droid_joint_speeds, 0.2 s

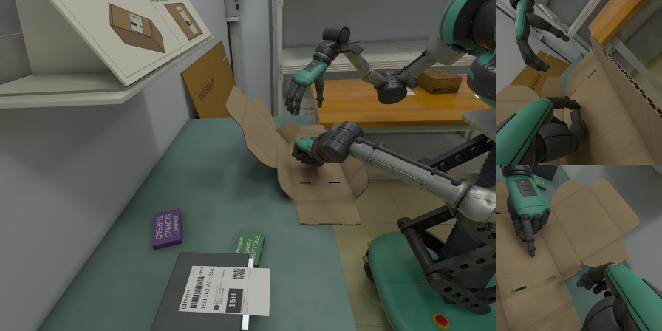R joints 35 30 -11 118 46 -93 -4, 510 -173 894, 3 0 -100, 81 58 2, 85, tips 16 -5 125, 21 92 126, 4 98 126, -12 97 121, -28 93 108. L joints 51 41 -52 99 85 -50 -52, 525 39 796, 24 -23 -94, -11 96 -26, 0, tips 33 -78 95, 29 -110 121, 5 -40 64, -10 -37 59, -22 -38 55. Torso joints 194. Base. Camera 604 647 1201, 11 -84 -54, -99 -9 -7

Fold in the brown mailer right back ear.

[0.23, -0.04, -0.03, -0.26, 0.47, -0.03, -0.80, 0.30, -0.004, 0.031, 0.003, 0.000, -0.032, 0.002, 0.000, -0.036, 0.000, 0.000, -0.044, 0.000, 0.000, -0.046, 0.009, 0.00, 0.00, 0.00, 0.01, 0.00, 0.00, 0.00, 1.00, 0.000, 0.000, 0.000, 0.000, 0.000, 0.000, 0.000, 0.000, 0.000, 0.000, 0.000, 0.000, 0.000, 0.000, 0.000, -0.002, 0.000, 0.000, 0.00]
